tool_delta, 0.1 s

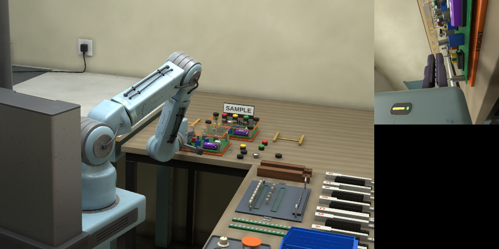R 38 707 2160, 52 1 85, 0 100 -1, 3. Base. Camera 775, 1 30 96, 100 -4 0

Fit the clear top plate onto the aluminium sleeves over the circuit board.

R501500500501500501497 B500500500
